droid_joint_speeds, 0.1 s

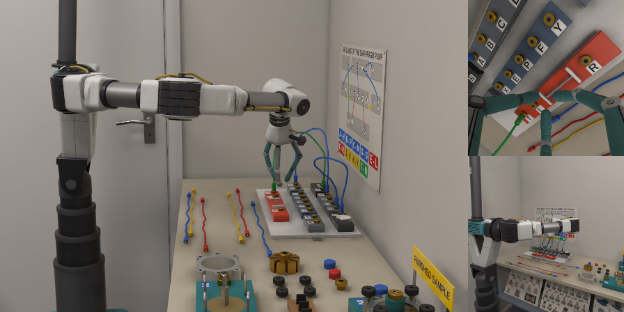R joints 97 44 -99 80 -72 68 21, 639 -121 112, 9 35 -93, -98 -16 -15, 21, tips 0 -17 199, 15 8 200, -15 9 199. Torso joints 309. Base. Camera 351 -1933 583, 8 97 -21, 100 -8 0

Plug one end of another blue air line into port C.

[-0.21, 0.14, 0.08, 0.16, 0.17, -0.18, -1.27, 0.88, 0.000, 0.000, 0.000, 0.000, 0.000, 0.000, 0.000, 0.000, 0.000, 0.006, 0.000, 0.000, 0.00]
